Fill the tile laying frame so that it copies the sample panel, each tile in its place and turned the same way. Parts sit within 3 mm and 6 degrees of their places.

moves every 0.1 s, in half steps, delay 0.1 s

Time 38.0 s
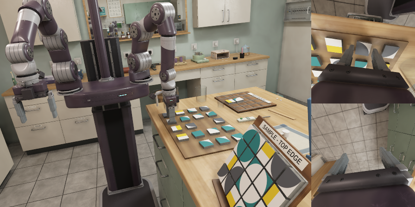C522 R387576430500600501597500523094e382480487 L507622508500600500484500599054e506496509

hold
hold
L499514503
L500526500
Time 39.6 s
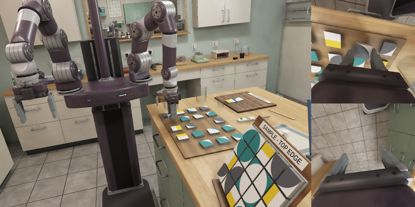C522 R387576430500600501597500523094e382480487 L509620510500600499480501598045e507494512

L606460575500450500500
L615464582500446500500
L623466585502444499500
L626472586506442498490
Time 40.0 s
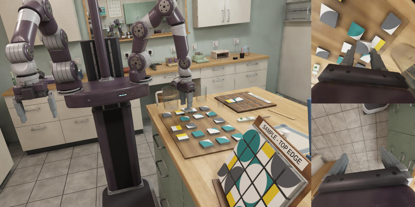C522 R387576430500600501597500523094e382480487 L533612526499600499445501584046e512488530

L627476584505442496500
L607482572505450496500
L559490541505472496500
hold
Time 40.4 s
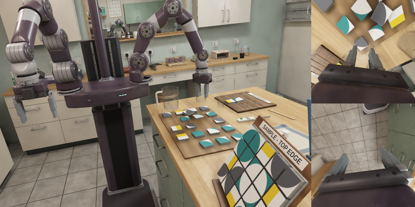C522 R387576430500600501597500523094e382480487 L556607541501600500419500558036e519490541

hold
L495498498500500500522
L483506489498506501500
L465514477498514501500
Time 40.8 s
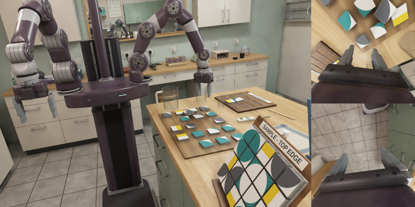C522 R387576430500600501597500523094e382480487 L556607541501600501418500557059e520491541

L435528454498526501500
L411540438500536500500
L417536442502532499500
L441526459502522499500
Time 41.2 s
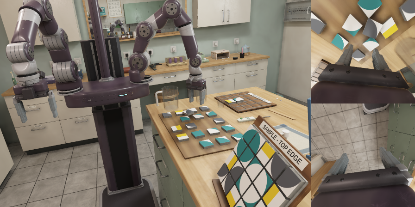C522 R387576430500600501597500523094e382480487 L543614531501600501431500573058e519491536

L468514478500512500500
hold
hold
L496500501
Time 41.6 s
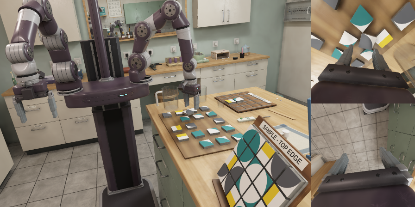C522 R387576430500600501597500523094e382480487 L537617527502600502437500577058e518493531

hold
L498500501
L498500501
L489502498498504501500
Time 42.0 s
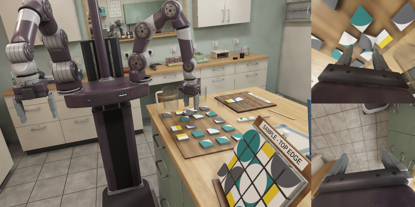C522 R387576430500600501597500523094e382480487 L537617527501600502437500577058e518493531

L477506496498510501500
L474510493498510501500
L476514494498508501500
L484514498
